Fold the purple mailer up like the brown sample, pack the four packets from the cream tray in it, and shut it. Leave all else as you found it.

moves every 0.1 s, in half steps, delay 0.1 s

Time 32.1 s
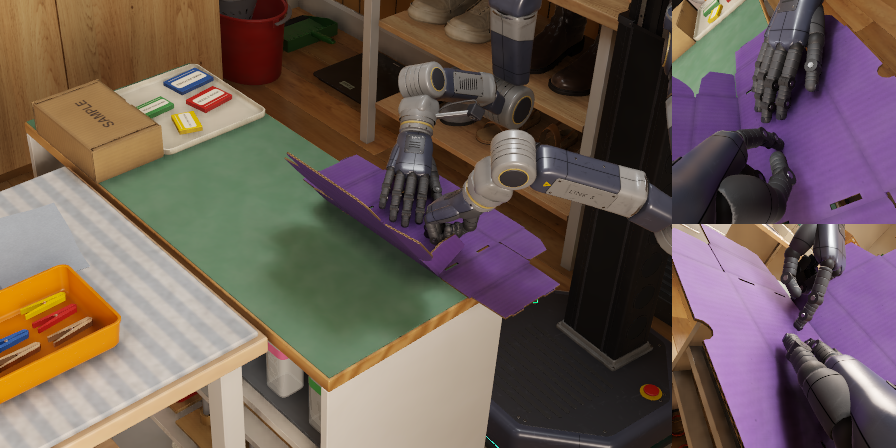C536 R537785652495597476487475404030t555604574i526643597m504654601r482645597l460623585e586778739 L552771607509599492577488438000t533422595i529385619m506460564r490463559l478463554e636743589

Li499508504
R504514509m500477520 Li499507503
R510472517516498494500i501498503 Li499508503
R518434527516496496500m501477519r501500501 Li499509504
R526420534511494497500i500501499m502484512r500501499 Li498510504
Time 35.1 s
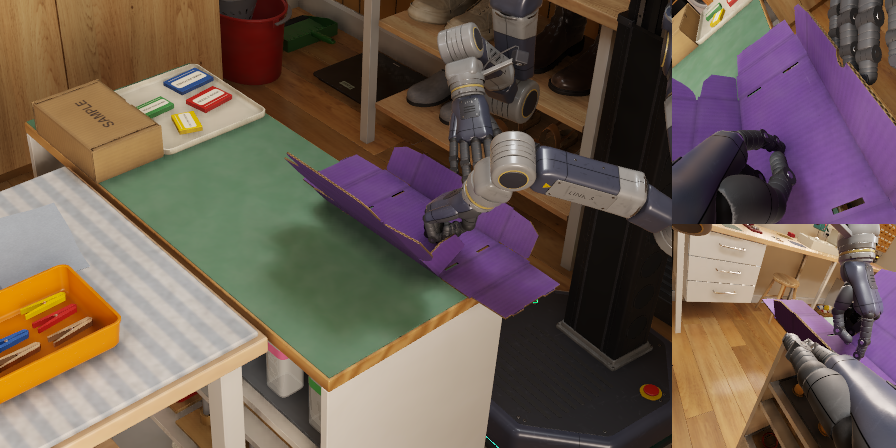C536 R570769663528594482486486402030t555604574i527644597m504654602r483642600l461621588e588778742 L551771608508599494577490437000t533422595i529389621m506460564r490463559l478463554e636743590

R458490464l499502497 Li498518505
R457502466r498505495l498502497
R461514469r497506493l498502497 Li498519505
R466518473r496506493
R481512485r499500500l498501499
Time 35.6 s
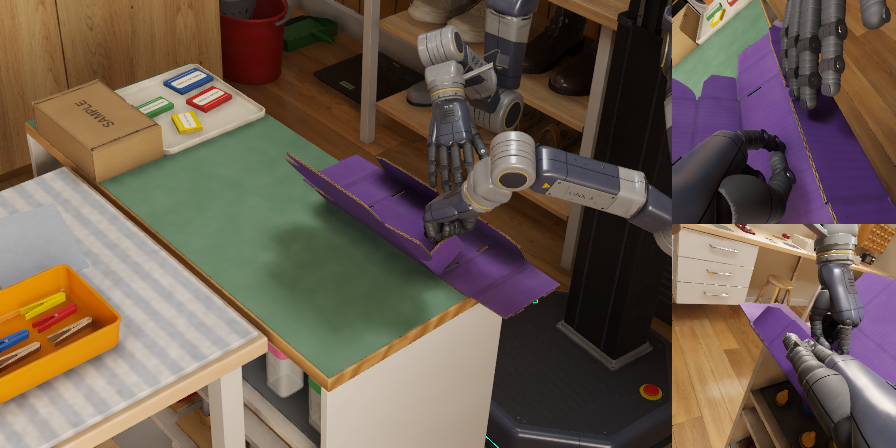C536 R560768654527594481486485402030t555604574i527644597m504654602r482646596l461622585e580778733 L551771608508599494577490437000t533422595i529389621m506460564r490463559l478463554e636743590

R498498501r501497503 Li497519505
R516478527r501498502l498501499 Li497520505
R525466548500500500500r501498502
R520472557499494504500
R512484559500488508500m500499500l500499501
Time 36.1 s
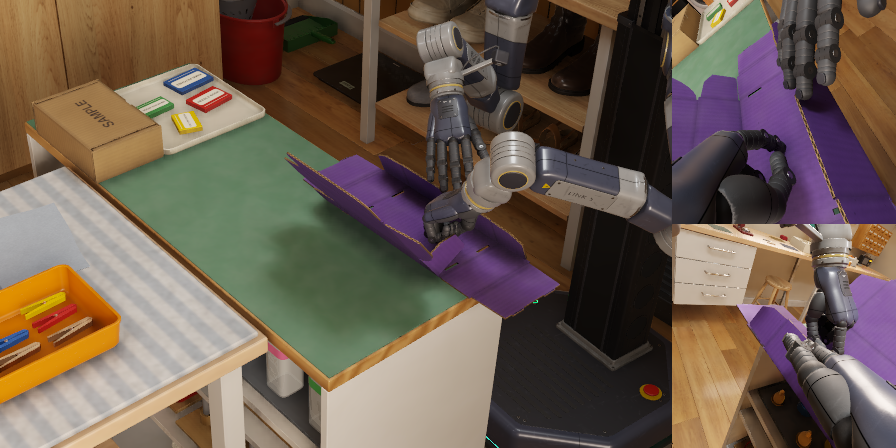C536 R561765657526594480486484402030t555604574i527644597m505654602r482645596l460624584e580778733 L551771608508599494577490437000t533422595i529389621m506460564r490463559l478463554e636743590

R500496564498482516500m500500499
R488504569497478520500m500500499l501499501 Li497520505
R476506568496476522500
R472504561497476520500
R477504541498484514500 Li497521505
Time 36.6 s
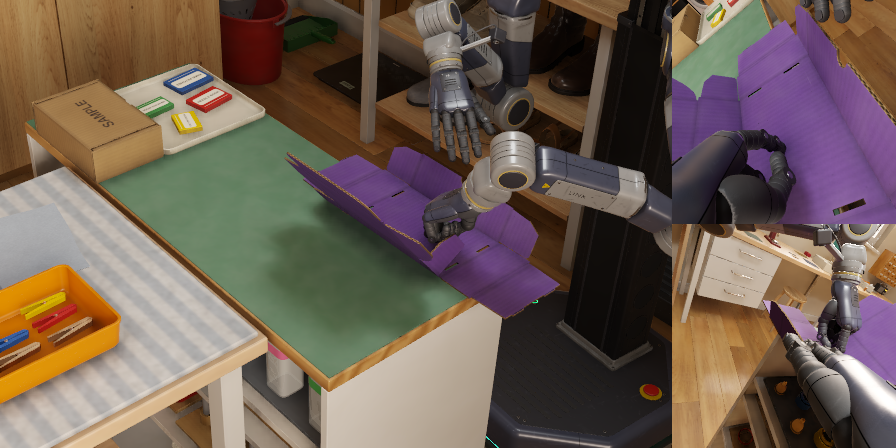C536 R559764676515597481505480402030t555604574i527644597m504653602r482645598l460623585e586779738 L551771608508599494577490437000t533422595i529390621m506460564r490463559l478463554e636743590

R484504521500492508500
R486502513499494504500
R486502513499494504500
R484502512501494504500 Li497521506
R486502513499494504500
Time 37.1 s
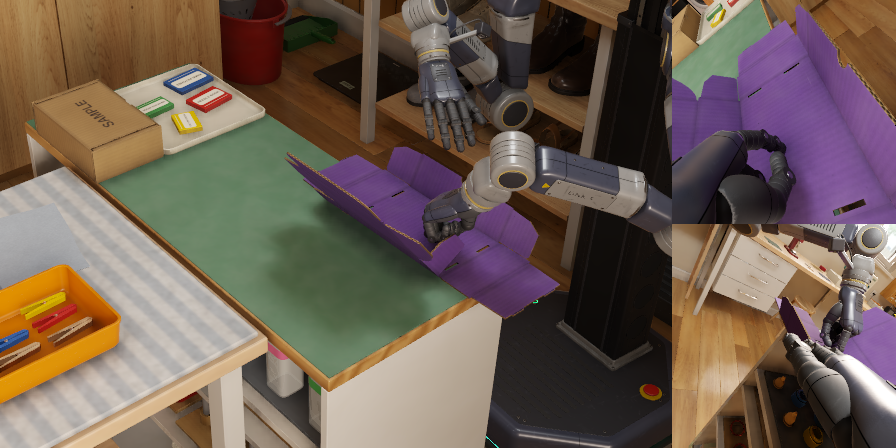C536 R554765683508598480517478404030t555604574i527644597m504653602r482645598l460623585e586779738 L551771608508599494577490437000t533422595i529390621m506460564r490463559l478463554e636743590

R487502511498494506500e488500505
R486502513501494504500e486500515 Li497520505
R481506516499494502500e485500517 Li497519505
R478510519498496501500e491500518
R478512519498496499500e491500520
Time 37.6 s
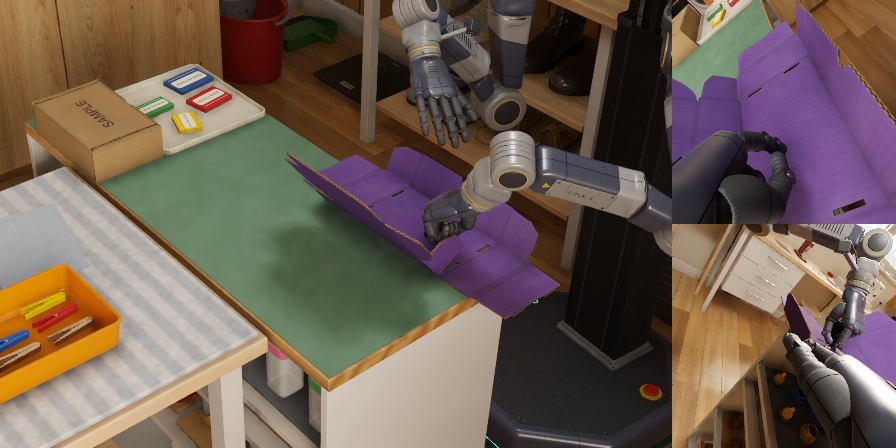C536 R550765687506598479524478405030t555604574i527644597m504653602r482645598l460623585e582778739 L551771608508599494577490437000t533422595i529390622m506460564r490463559l478463554e636743590

R477512519498496499500e489498520 Li497519504
R477512519498496499500e489498520 Li497518504
R478510519499494498500e489498520
R484508514499496498500e492498514 Li497520504
hold
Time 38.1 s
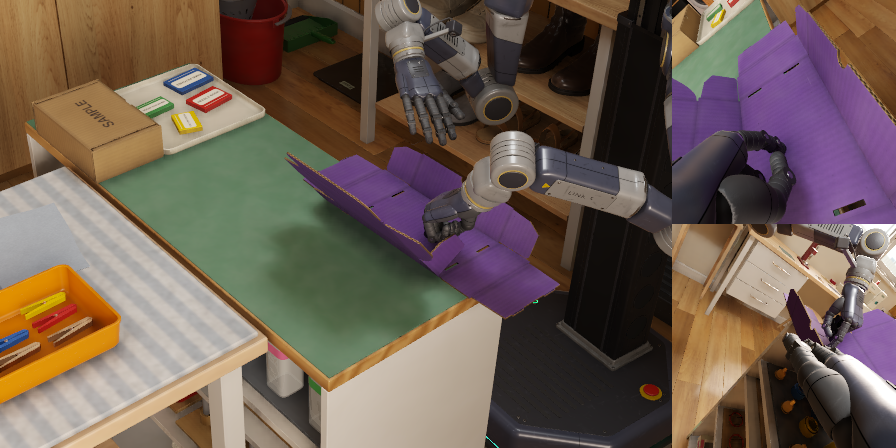C536 R544769693507597477528476407030t555604574i527644597m504653602r482645598l460623585e580778745 L551771608508599494577490437000t533422595i529390621m506460564r490463559l478463554e636743590

hold
hold
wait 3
R501500496
hold
hold
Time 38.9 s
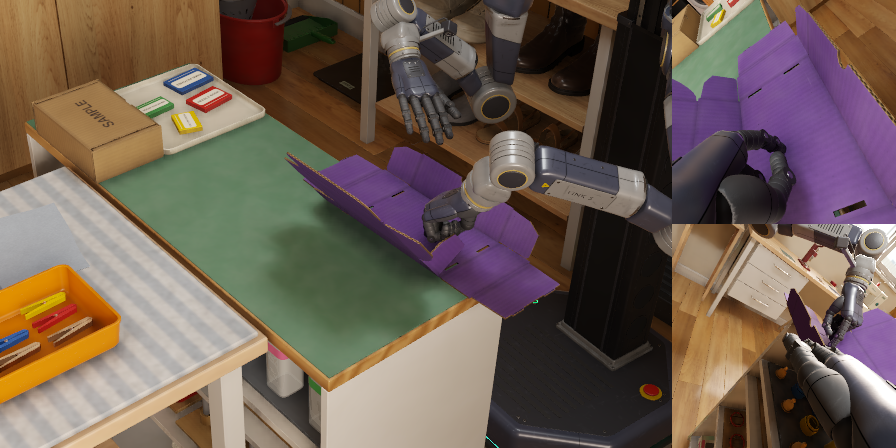C536 R543769693508597477528476407030t555604574i527644597m504653602r482645598l460623585e579778746 L551771608508599494577490437000t533422595i529391621m506460564r490463559l478463554e636743590

Ri500502497
Rt500499501i500499500m500498503
Rt500494507i501492508m500475519r500489510l500498503 Li498519505
Rt496487514i502481516m500418519r503443524l503472518
Rt488481517i502475518m501392479r507401498l512429511
Rt479482512i502483511m501418443r507408456l517419476
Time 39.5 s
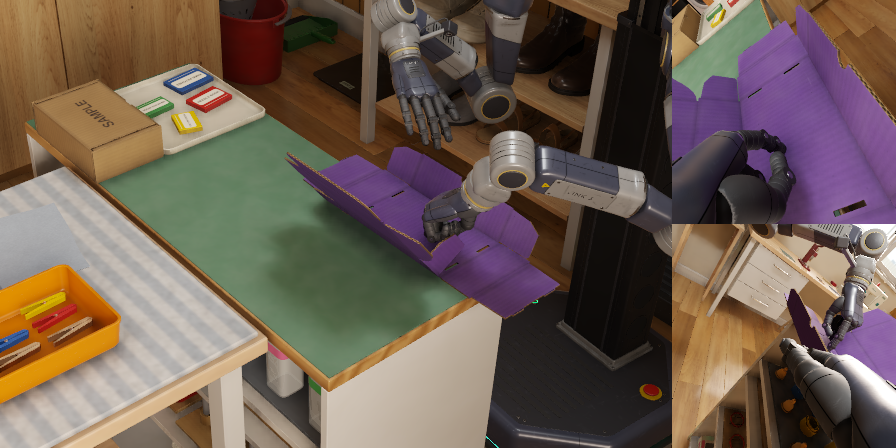C536 R543769693508597477528476407014t554598582i528633608m504621623r483627612l461617592e579778745 L551771608508599494577490437000t533422595i529390621m506460564r490463559l478463554e636743590

Rt483488506i501491505m501468445r507451439l513446452
Rt491496500i501498500r502490462
Rt497497501i500499500m500501493l503500486
R499500498t499497502i500500499m500500497r500501495l501501495 Li497520505
R473494493500496500500t499499500i500501499
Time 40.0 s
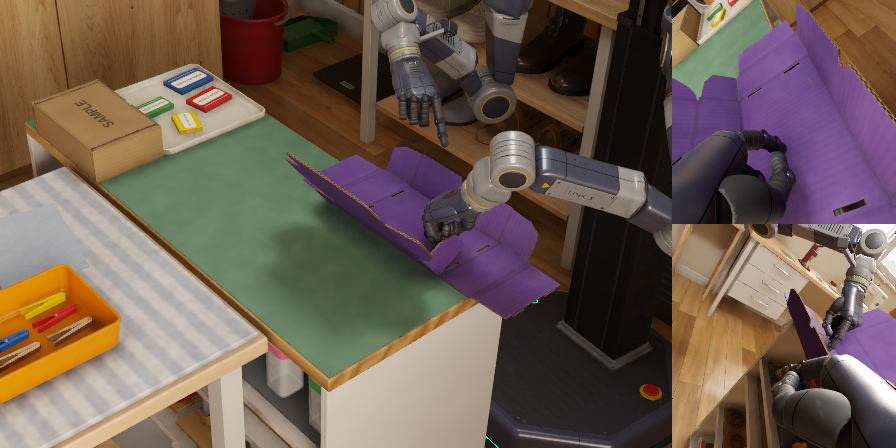C536 R543769693508597477528476407000t534581593i529610623m505540566r490537562l478537557e579778745 L551771608508599494577490437000t533422595i529390621m506460564r490463559l478463554e636743590

R434482483498488499500t500498500e399476554
R418478474496484499500t500499500l500500499e377460567
R427490471498484499500e398454550
R446512467498488499500e439470521
R466536464
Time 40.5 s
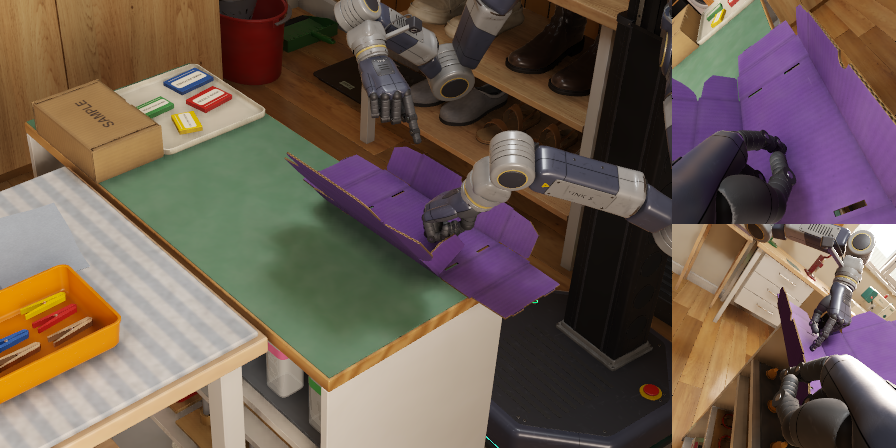C536 R528766688511597477538475411000t533578594i528607624m506540564r490537558l478537555e556770757 L550771608508599494577490437000t533422595i529391622m506460564r490463559l478463554e636743590

R469536461499492502500
R463516459499486502500 Li497519505
R459502458499482502500i500503498
R458498454500480500500i500504498
R466496450498480499500i500504497
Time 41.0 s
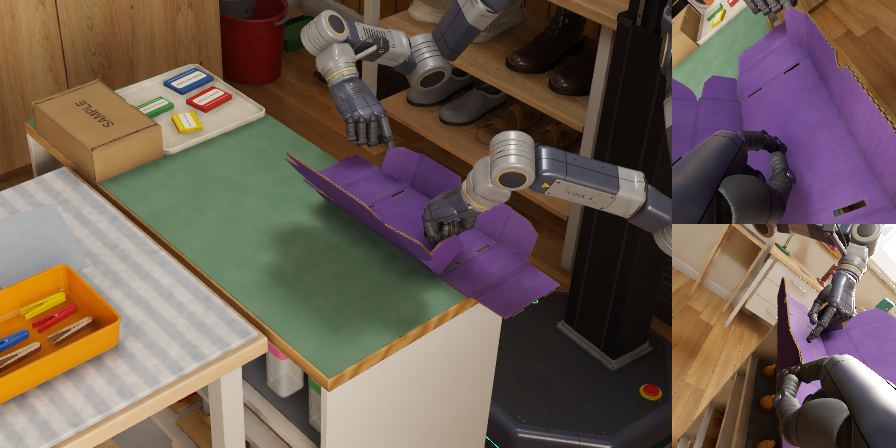C536 R517771678513597478548474416000t533578594i529606624m506540564r490537558l478537555e544764754 L551771608508599494577490437000t533422595i529390622m506460564r490463559l478463554e636743590

R479496445498482499500i500505496
R492498442498482499500
R504498443498480499500i500504496
R518500447496480499500i500504496
R529504454495480497500e484486467
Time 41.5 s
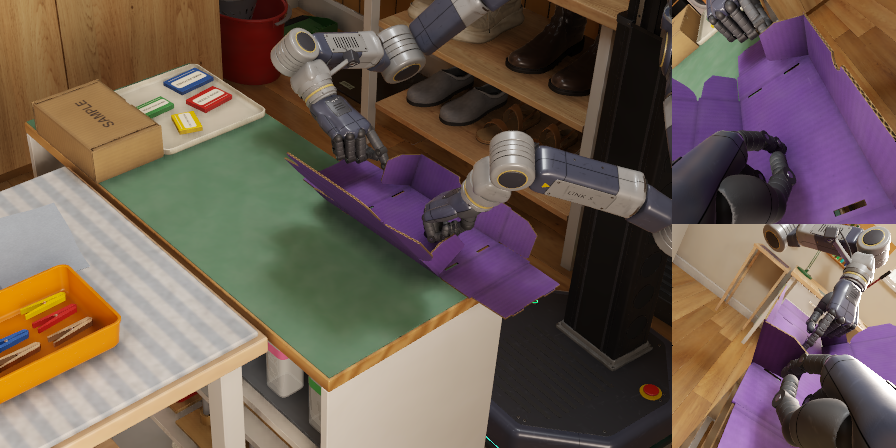C536 R513771663519596480564472428000t533578594i529609621m506540564r490537558l478537555e530755743 L551771608508599494577490437000t533422595i529390622m506460564r490463559l478463554e636743590

R534508463495480495500i499505497
R539510471495478495500i500508496 Li497519504
R540516480495478495500i499502500
R540522490495480495500i500499501
R530518495497486495500i500497503
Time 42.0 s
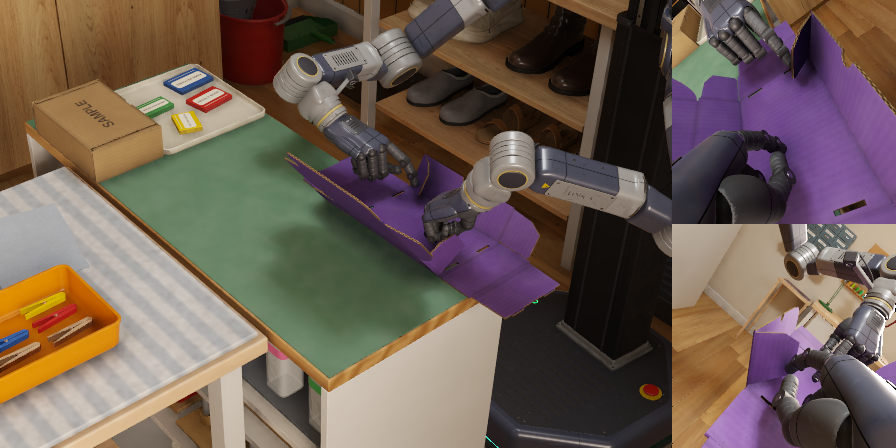C536 R522773654527594480576466444000t533578594i529615617m506540564r490537558l478537555e529753735 L551771608508599494577490437000t533422595i529390621m506460564r490463559l478463554e636743590

R513508499499494498500i500497502
hold
Ri501498501 Li496519505
R487494501503508503500i501498501
R466484505508522508500
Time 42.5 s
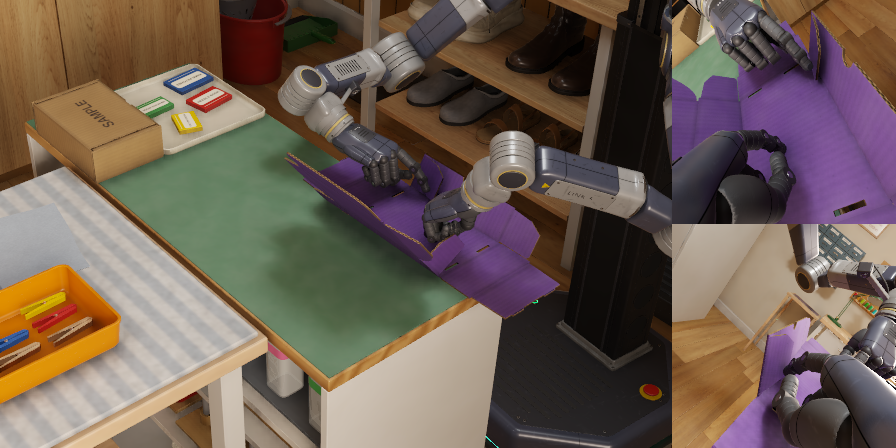C536 R526775653531593480578464449000t533578594i528611620m506540564r490537558l478537555e530754734 L551771608508599494577490437000t533422595i529390621m506460564r490463559l478463554e636743590

R448478516509530513500i501500501
R443480529511530513500i500500501
R437482537511528513500
R429484542512526511500e484478531
R421484535510522509500e476466521
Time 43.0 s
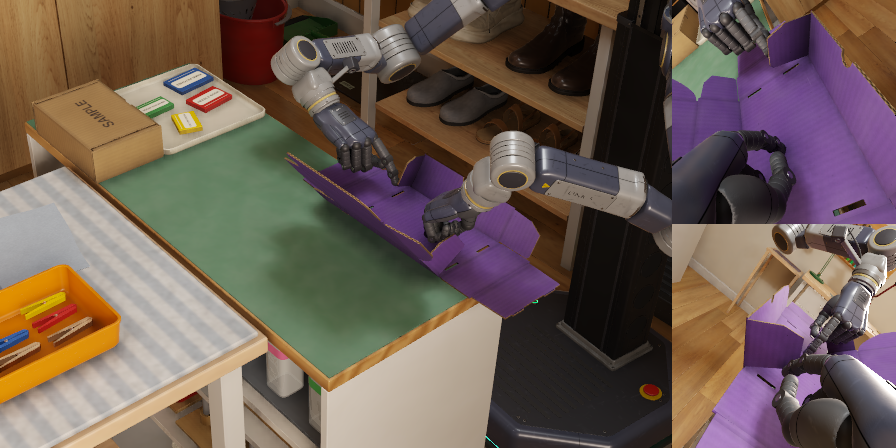C536 R512770659516597483566477429000t533578594i529610621m506540564r490537558l478537555e528752740 L551771608508599494577490437000t533422595i528390621m506460564r490463559l478463554e636743590

R411482524509520506500e470460505
R410484504509520504500e466454487 Li497519504
R414492480507518504500
R421496463505516505500
R429498455505516505500
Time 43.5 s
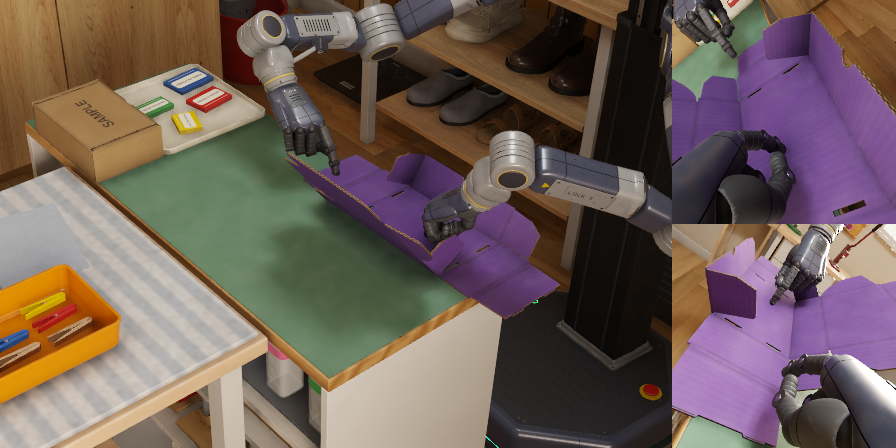C536 R488766663508599489551486415000t533578594i529610621m506540564r490537558l478537555e520741739 L551771608508599494577490437000t533422595i528391621m506460564r490463559l478463554e636743590

R453500444503514503500
R486502436501510502500
R516506448499504502500 Li497519505
R534510474
R540514498500496500500 Li497519505
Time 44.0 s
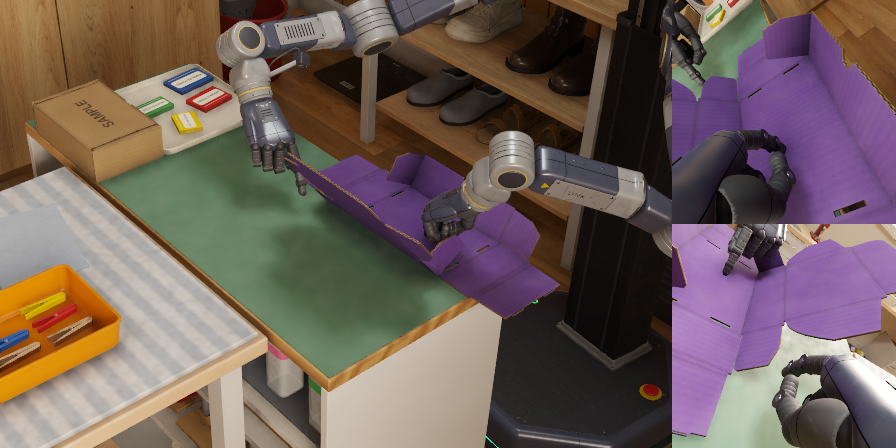C536 R480767649505599491543489410000t533578594i529610621m506540564r490537558l478537555e517735727 L551771608508599494577490437000t533422595i529390621m506460564r490463559l478463554e636743590

R537516516500494500500 Li497519505
R535508526
R536498528500498500500
R539494525
R544498520
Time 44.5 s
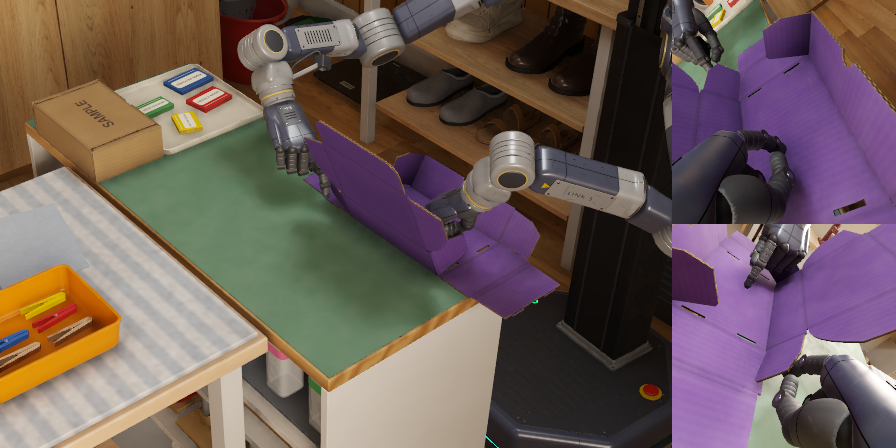C536 R489769654505599491545489411000t533578594i528610621m506540564r490537558l478537555e520742734 L551771608508599494577490437000t533422595i529390621m506460564r490463559l478463554e636743590

R546500512497502497500i501500500
R545502501491504496500
R544504489484508492500
R544506481480512491500i502500499
R542508474480518491500i502501499
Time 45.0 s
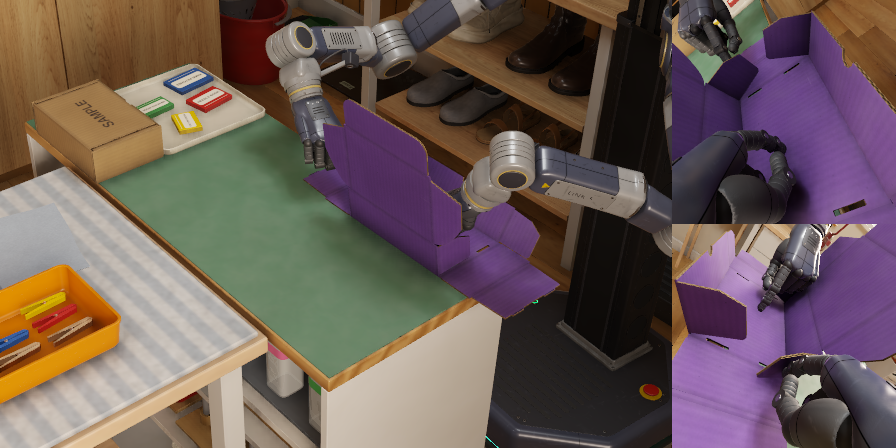C536 R501769656508598483541481411000t533578594i528609622m506540564r490537558l478537555e528752740 L551771608508599494577490437000t533422595i529390621m506460564r490463559l478463554e636743590

R537512468481524493500
R530516464483526494500
R525518461486524496500e543532503
R516520461492522498500
R505524464496520499500i500502499
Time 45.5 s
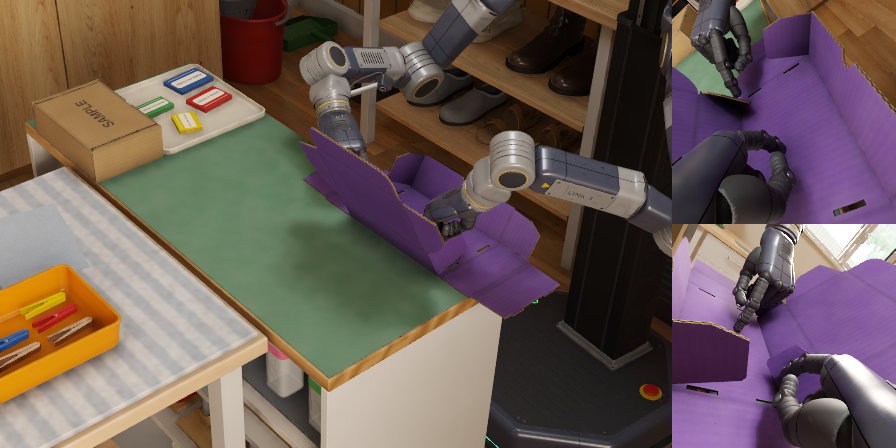C536 R511772646508593465520464409000t533578594i530609621m506540564r490537558l478537555e541764742 L551771608508599494577490437000t533422595i529390621m506460564r490463559l478463554e636743590

R501520473498514501500
hold
Ri499500500
hold
R500494515504498499500i499499501
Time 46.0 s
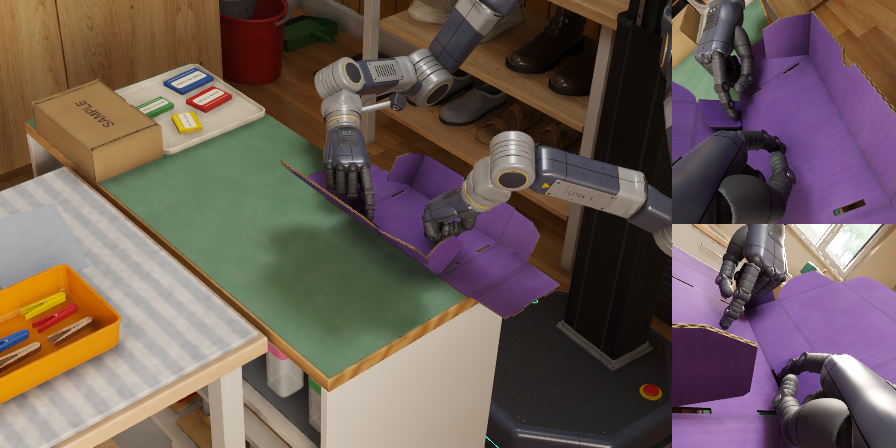C536 R511775641504592462510462408000t533578594i530610621m506540564r490537558l478537555e545767741 L551771608508599494577490437000t533422595i529390621m506460564r490463559l478463554e636743590

R501482535508492500500i499499501
R500476549512488501500i499499501
R499480553514488502500i499500500
R498488539512494501500
R498494514506498502500
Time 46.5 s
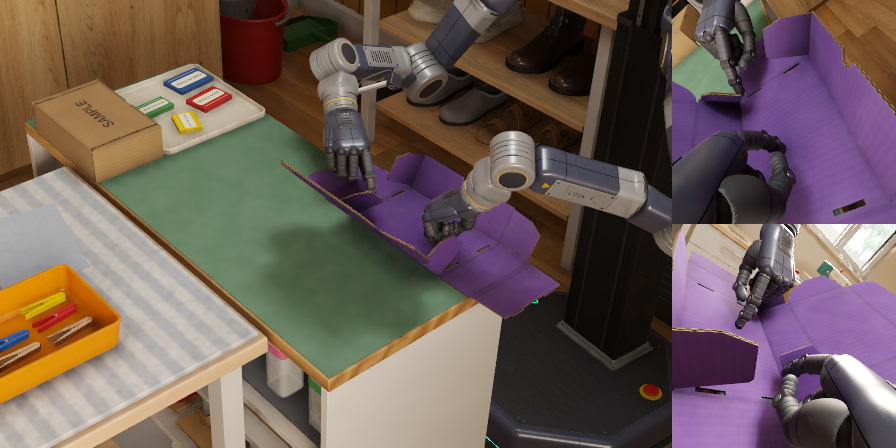C536 R511771651506595470517470406000t533578594i528609622m506540564r490537558l478537555e542765744 L551771608508599494577490437000t533422595i529390621m506460564r490463559l478463554e636743590

hold
R501502498i501500500
hold
R500498508506500500500
R497490528516500502500
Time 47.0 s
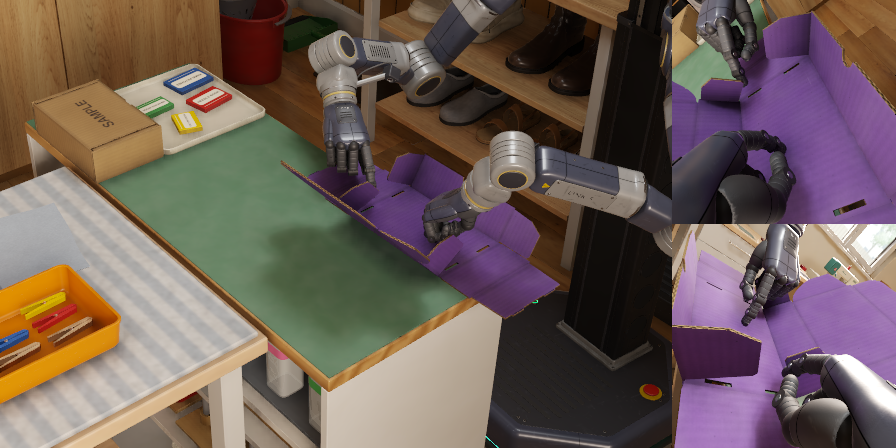C536 R511771653505596472518472406000t533578594i529609621m506540564r490537558l478537555e541764745 L551771608508599494577490437000t533422595i529390621m506460564r490463559l478463554e636743590

R494484546516496508500
R492482554504490517500
R490484553492484525500
R491488549487480526500
R494490548487480526500e525510531
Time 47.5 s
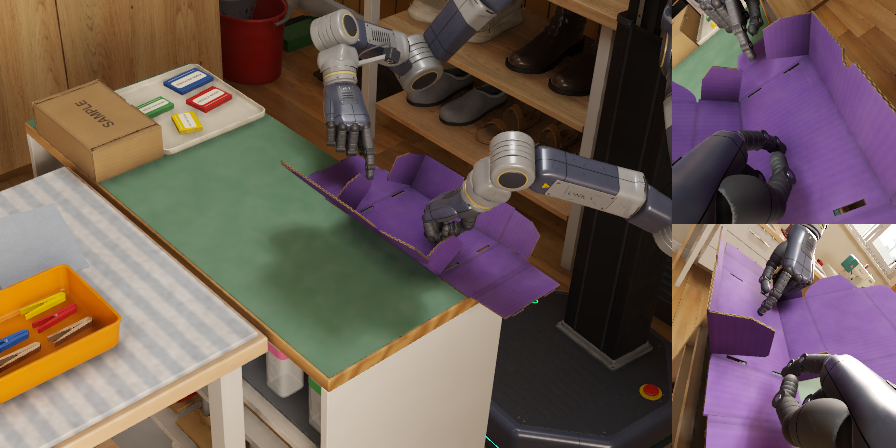C536 R509767666495597477528480406000t533578594i529609621m506540564r490537558l478537555e541763750 L551771608508599494577490437000t533422595i529390621m506460564r490463559l478463554e636743590

R495492544487480526500
R495494542487480526500
R496496540485480525500
R498496539485480525500
R499496537487480526500
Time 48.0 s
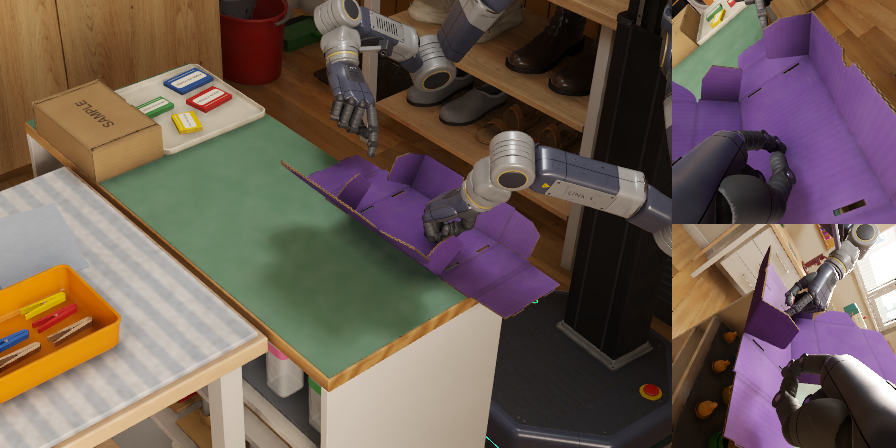C536 R507764678477589462550477417000t533578594i529609621m506540564r490537558l478537555e550767757 L551771608508599494577490437000t533422595i529390621m506460564r490463559l478463554e636743590

R501500535487480526500
R504506534487480526500
R507512535487480526500
R507518535487480526500
R507524529487480526500
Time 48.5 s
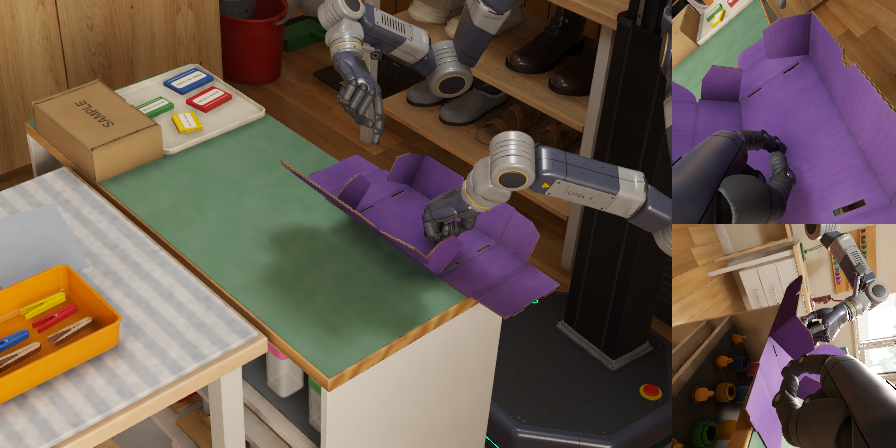C536 R507764687465576445570482431000t533578594i529609621m506540564r490537558l478537555e559771758 L551771608508599494577490437000t533422595i529390621m506460564r490463559l478463554e636743590

R505530520487480526500
R501540511488484522500
R492556498495490513500
R483564485498496506500
R475552475
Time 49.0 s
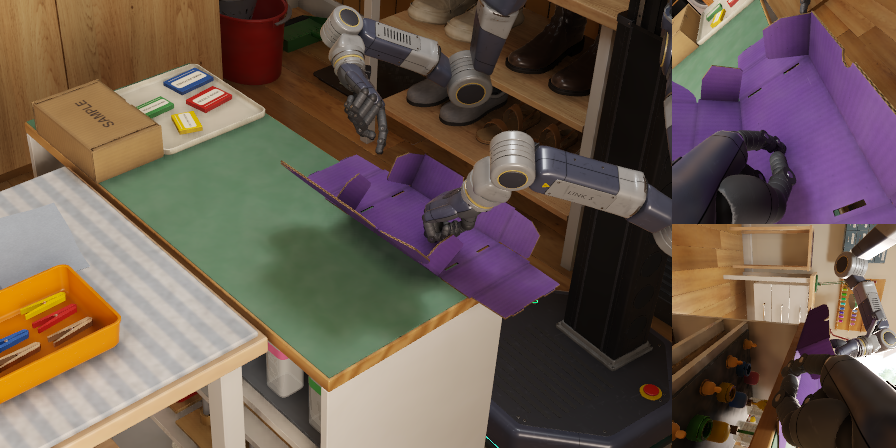C536 R507774692460561431583491445000t533578594i529609621m506540564r490537558l478537555e569775755 L551771608508599494577490437000t533422595i529390621m506460564r490463559l478463554e636743590

R469534469e475492510
R464516462
R468502465501500498500 Li497520505
R479488476499498496500
R491468487496494491500
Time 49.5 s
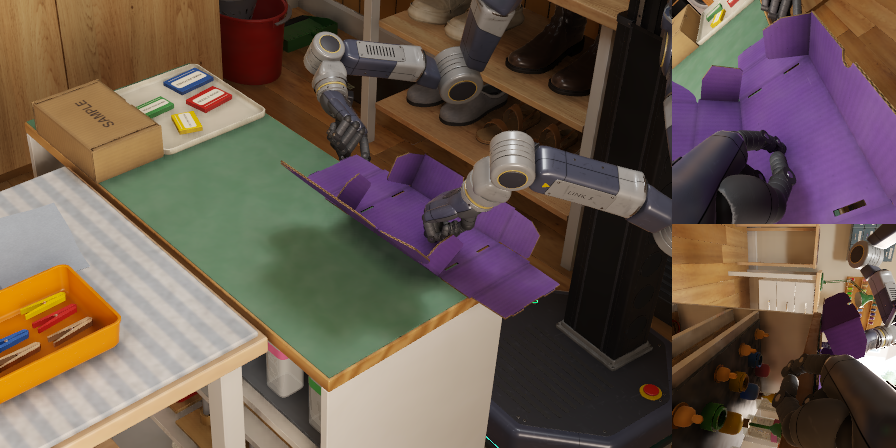C536 R499782683461561431583491445000t533578594i529609621m506540564r490537558l478537555e562773756 L551771608508599494577490437000t533422595i529390621m506460564r490463559l478463554e636743590

R496448493495494488500
R497436495497494487500
R502436492500496484500
R507440487501500482500i499501500
R516444477501502480500 Li497519504
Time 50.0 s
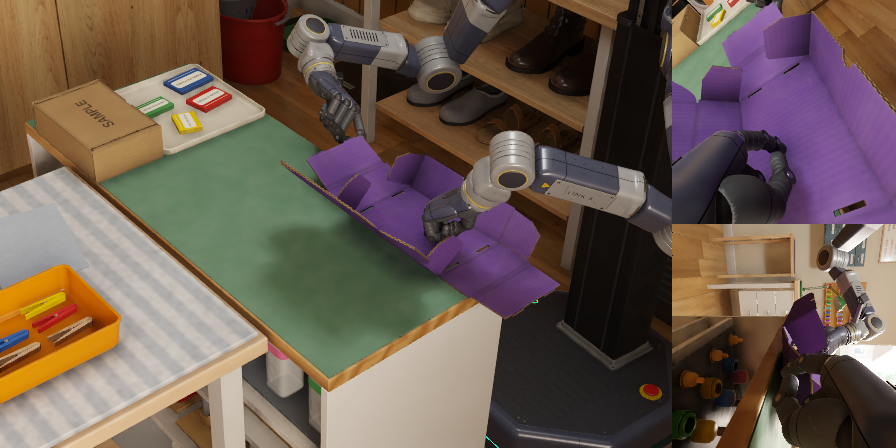C536 R498769681472563428584480450000t533578594i530609621m506540564r490537558l478537555e551768758 L551771608508599494577490437000t533422595i529391622m506460564r490463559l478463554e636743590

R526450470502504476500e480488499
R532456465500508475500i498501500
R536464464498510475500
R543474462499510473500
R546484458497512472500
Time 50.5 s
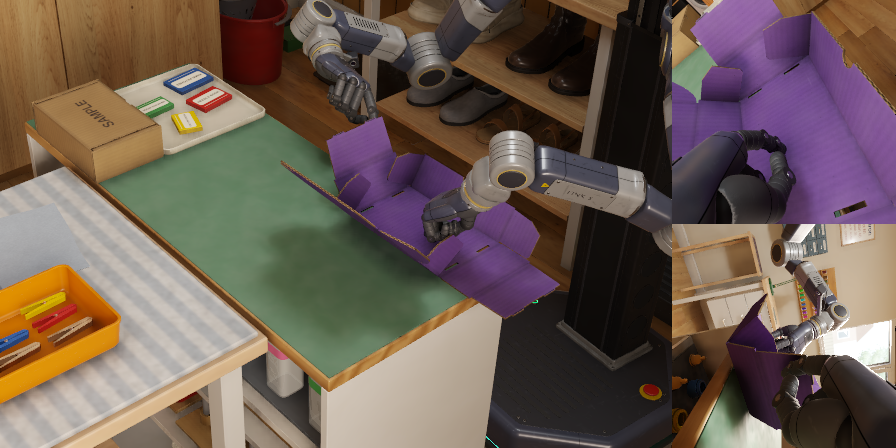C536 R505756673483569429575462445000t533578594i528609622m506540564r490537558l478537555e547766756 L550771608508599494577490437000t533422595i529391621m506460564r490463559l478463554e636743590

R550494459497516470500i500502499 Li498518505
R552502460497518470500i500503498
R552510460496520474500i501503498
R550516466498520477500
R545518477500518477500
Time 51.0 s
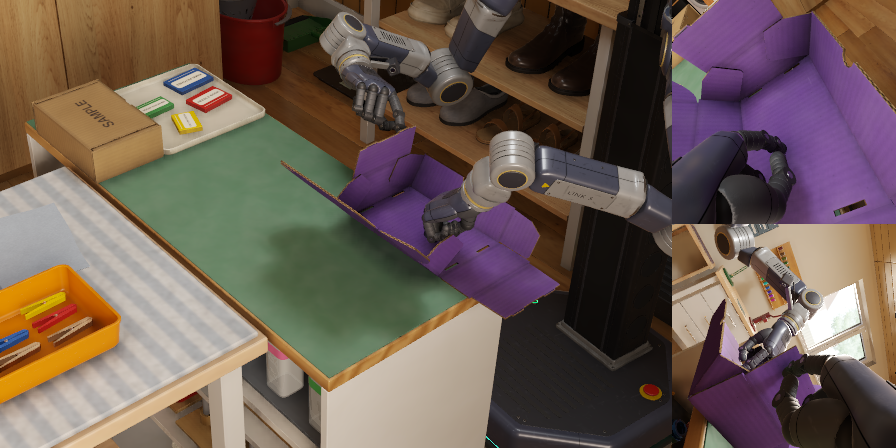C536 R519755662491571430553443436000t533578594i528610621m506540564r490537558l478537555e559773751 L550771608508599494577490437000t533422595i529390622m506460564r490463559l478463554e636743590

R546516498500518477500i501501500 Li497518505
R556510525499518479500
R559502534505516481500i502500500
R544496514517514484500
R525492492529510485500i501499500 Li497518504
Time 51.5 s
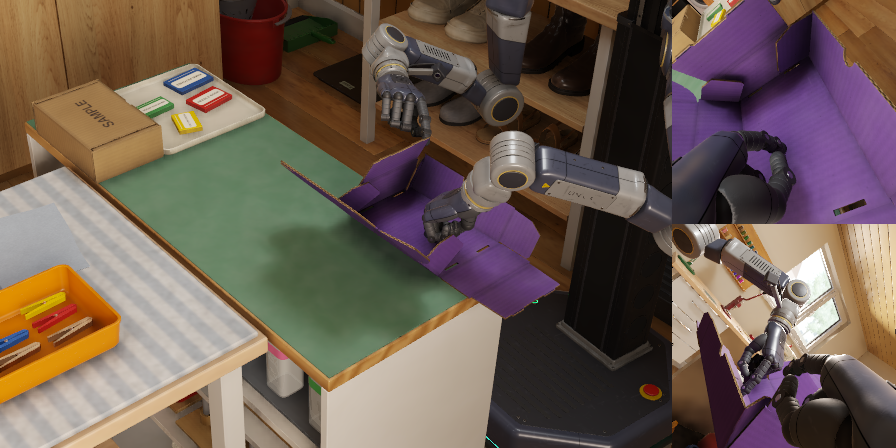C536 R534758664494572431527435429000t533578594i529611621m506540564r490537558l478537555e584778742 L551771608508599494577490437000t533422595i529390622m506460564r490463559l478463554e636743590

R517492484533510486500 Li497518504
R511492482531510485500i500499501e422490531
R509492480529510485500e406482529 Li497519504
R508492477530510487500
R505492474531506492500
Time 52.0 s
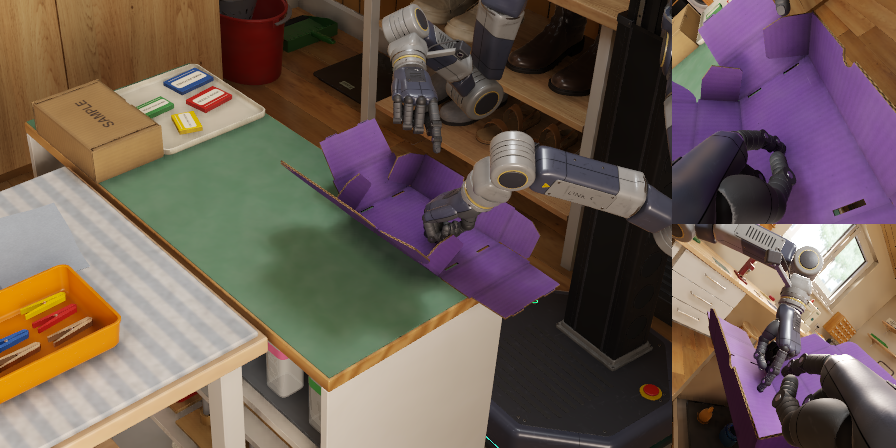C536 R539756662499589455511455411000t533578594i529610621m506540564r490537558l478537555e569776748 L551771608508599494577490437000t533422595i529390621m506460564r490463559l478463554e636743590

R495498472531500494500 Li497519505
R484508465532496498500
R478518459532492502500
R474526458532490504500
R474532458532490504500
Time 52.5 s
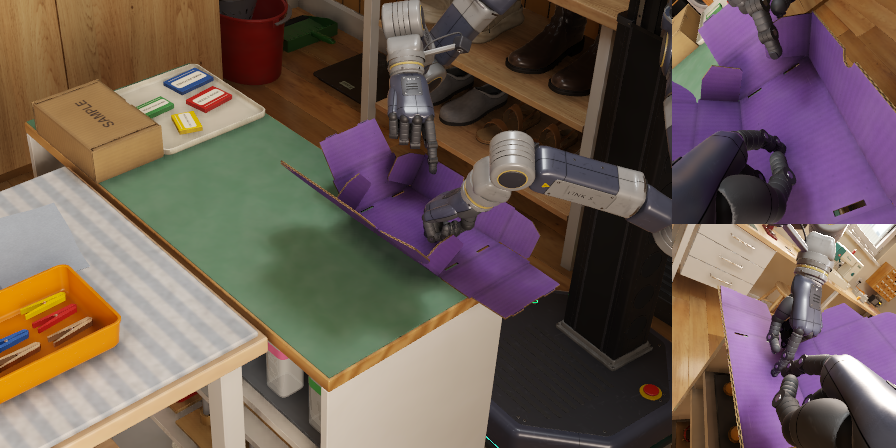C536 R536758653502599487512487402000t533578594i529610622m506540564r490537558l478537555e535760740 L551771608508599494577490437000t533422595i529390621m506460564r490463559l478463554e636743590

R479538461530492504500 Li497519505
R484538467528494505500
R488538476525494507500
R492536483519496505500
R495532495
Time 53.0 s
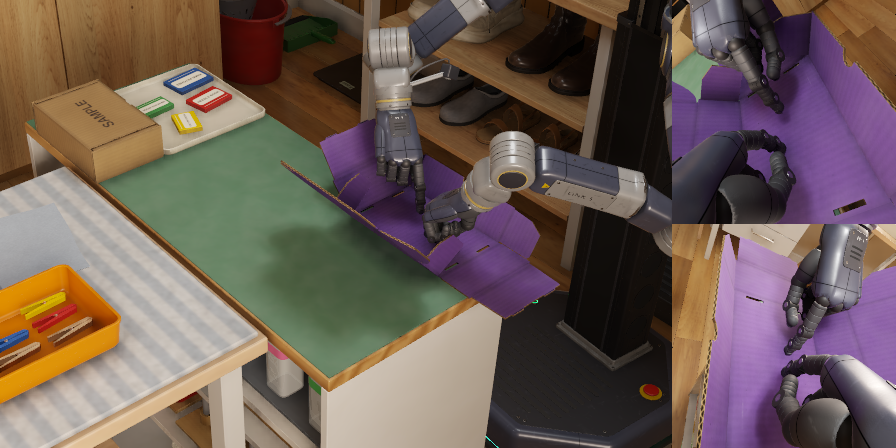C536 R531767646498599513519513403000t533578594i529610622m506540564r490537558l478537555e528752730 L551771608508599494577490437000t533422595i529390621m506460564r490463559l478463554e636743590

R499528504
R499530510i499500500
R499532512
hold
Ri498495502
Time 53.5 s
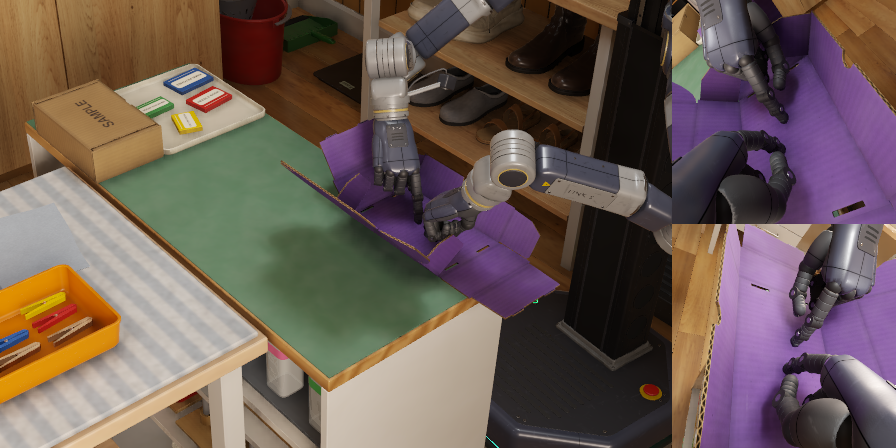C536 R530771646498599512519512403000t533578594i530615619m506540564r490537558l478537555e530754731 L551771608508599493577489437000t533422595i528390621m506460564r490463559l478463554e636743590

Li499519505
Ri498493503
L507516496489498487500
Ri498492503 L512488501489494487500
Ri498491503 L522464504490490489500
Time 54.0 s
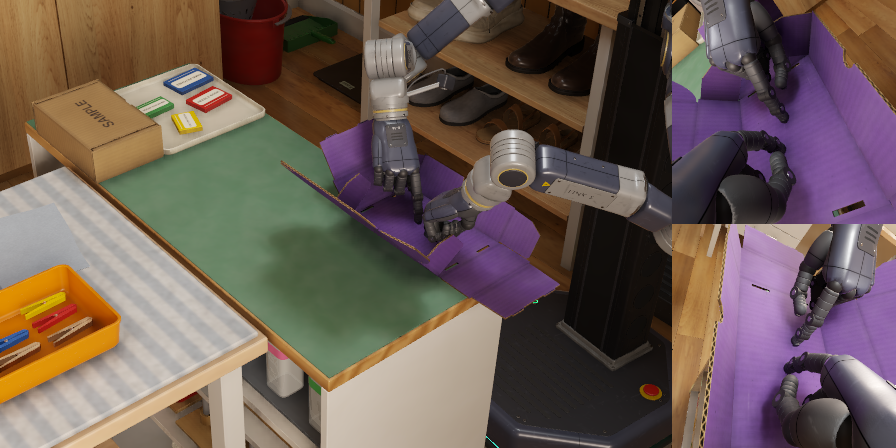C536 R530772646498599511519511402000t533578594i530615619m506540564r490537558l478537555e530754732 L551771608509599493578489438000t533422595i528390622m506460564r490463559l478463554e636743590

Ri497490503 L532452504495482497500i500505501
L550452499499478502500i501490498e541492492
Ri497492503 L570460483504478507500i501486497e572506500
R501524504 L581468465507482512500i501489497
Ri497492504 L582472453510492517500i501492497
